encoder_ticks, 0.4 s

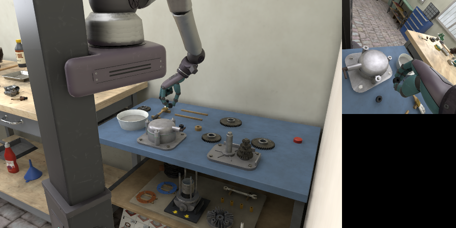R joints -26 82 -3 62 -141 -63 33, 467 279 124, 0 0 -100, -82 57 0, 13, tips 15 34 123, 24 63 125, 5 61 125, -10 43 56, -22 42 51. Torso joints 950. Base. Camera -314 -638 572, 60 70 -38, 76 -65 -1
1753,2980,2010,2752,447,1326,2425,13,15,34,123,24,63,125,5,61,125,-10,43,56,-22,42,51,950,0,0,2048

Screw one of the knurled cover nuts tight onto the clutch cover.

1656,3004,1885,2752,418,1221,2189,0,18,58,113,22,49,120,6,49,120,-10,44,55,-21,41,52,950,0,0,2048
